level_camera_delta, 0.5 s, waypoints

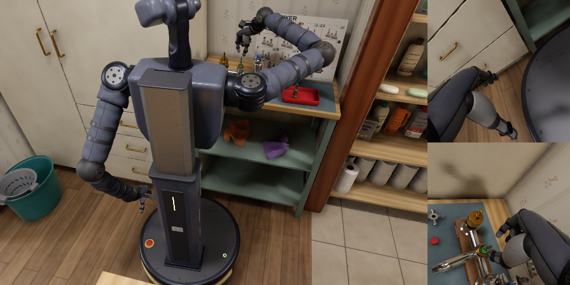R 142 645 1330, -5 100 -3, -53 0 85, 15, tips 15 26 124, 15 68 125, 6 44 74, -10 40 66, -21 39 59. L -334 1264 901, 0 100 0, -16 0 -99, 96, tips 15 12 123, 21 -106 124, 4 -106 125, -13 -107 122, -28 -104 102. Base. Camera 1673, 1 68 73, 100 -1 0

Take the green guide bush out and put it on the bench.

R502557500500500500499t500500500i500500500m500500500r500500500l500500499 B500500500
